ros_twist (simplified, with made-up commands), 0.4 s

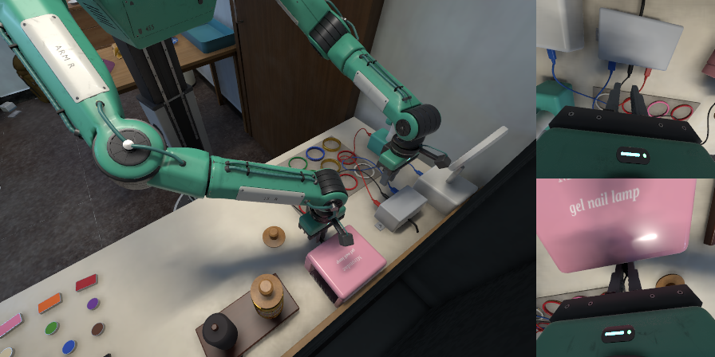R 639 -52 842, 3 -1 -100, -27 -96 0, 9. L 699 206 894, 0 1 -100, -25 -97 0, 19. Base. Camera 763 -352 1479, -45 44 -78, 74 67 -5

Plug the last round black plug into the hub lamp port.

right_twist: {linear: {x: 0.004, y: -0.001, z: -0.002}, angular: {x: 0.00, y: 0.00, z: 0.00}}
right_gripper: {position: 0.000}
left_twist: {linear: {x: 0.000, y: 0.000, z: 0.000}, angular: {x: 0.00, y: 0.00, z: 0.00}}
left_gripper: {position: 0.019}
cmd_vel: {linear: {x: 0.000, y: 0.000}, angular: {z: 0.000}}
